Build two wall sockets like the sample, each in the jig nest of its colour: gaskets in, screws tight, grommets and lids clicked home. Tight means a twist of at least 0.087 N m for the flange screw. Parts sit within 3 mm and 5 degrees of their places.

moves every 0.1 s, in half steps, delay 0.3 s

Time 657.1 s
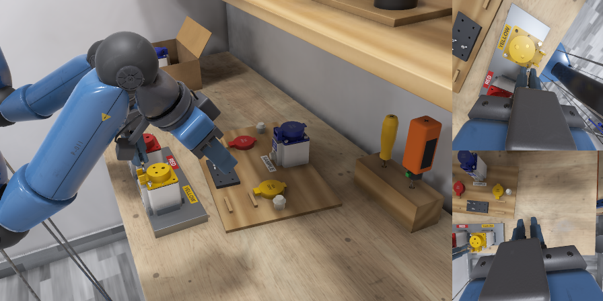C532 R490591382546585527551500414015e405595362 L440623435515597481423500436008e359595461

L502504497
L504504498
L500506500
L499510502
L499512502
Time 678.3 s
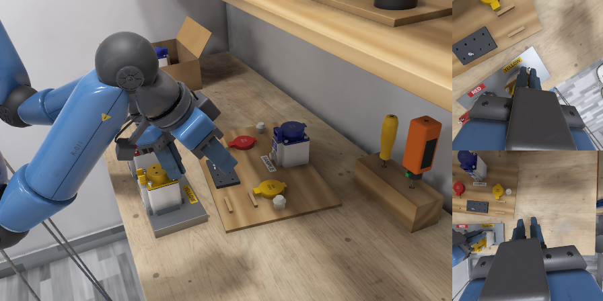C532 R491591382546585527551500414015e405595362 L462626424529595488462500407008e373594457

hold
L501500503
hold
L500502500
hold
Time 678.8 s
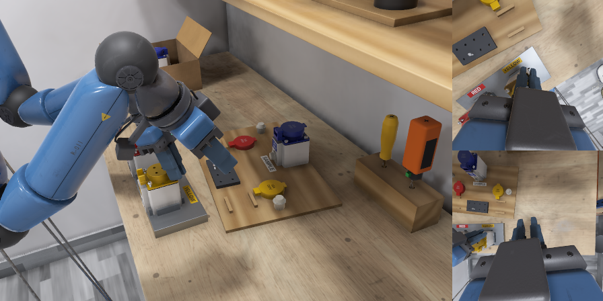C532 R490591382546585527551500414015e405595362 L462626424529595488462500407008e373594456

hold
L500500500500500500509
hold
hold
hold
L500498500
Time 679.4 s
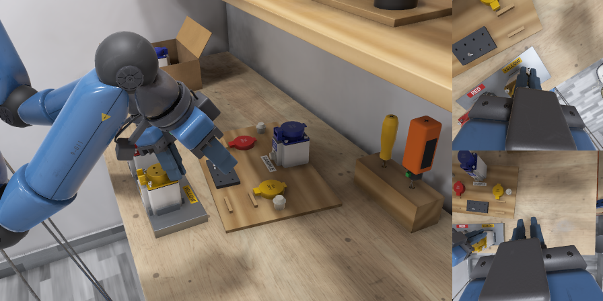C532 R490591382546585527551500414015e405595362 L462626424529595488462499407008e373594456

L499484502
L499466502
L509472519
L525496545
L538520566
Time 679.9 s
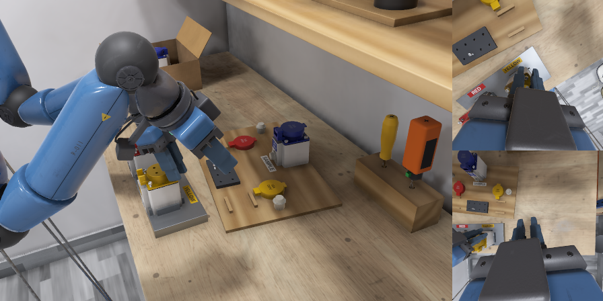C532 R491591382546585527551500414015e405595362 L462625424529595488462500407017e373594456

L543536577
L545546582
L545546582501502498500
L543542577
L540540570
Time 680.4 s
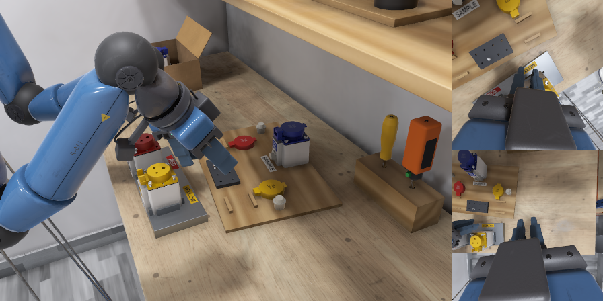C532 R490591382546585527551500414015e405595362 L469626437529595488462499407017e377593458

L531532558
L521522540
L511510520
L505502508
hold
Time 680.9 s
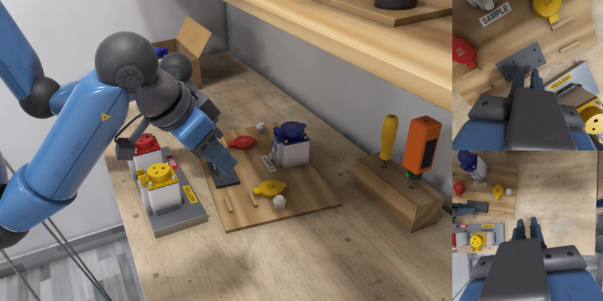C532 R491591382546585527551500414015e405595362 L480638457529595487461500408017e384592462

hold
hold
L498514499501500503500
L498528499
L498530499
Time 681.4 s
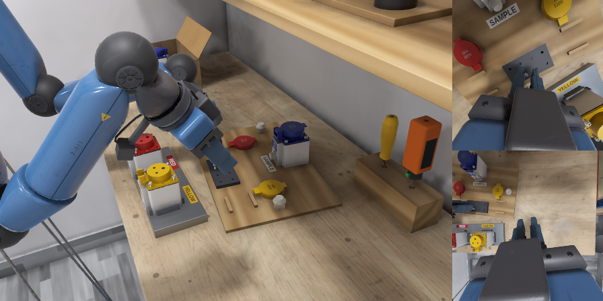C532 R490591382546585527551500414015e405595362 L482639460529595488462500408017e385591463

L498524499
L498514499
hold
hold
hold
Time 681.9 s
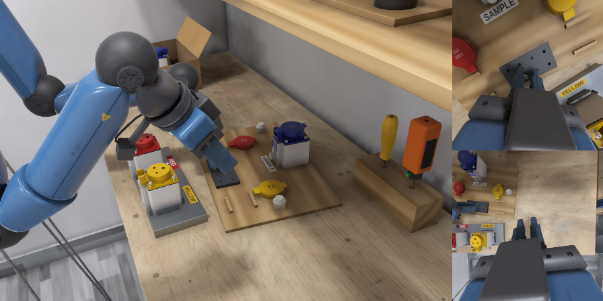C532 R491591382546585527551500414015e405595362 L482645460528595488462500408017e385591463

L500498500500500500490
hold
hold
L500500500
hold
hold
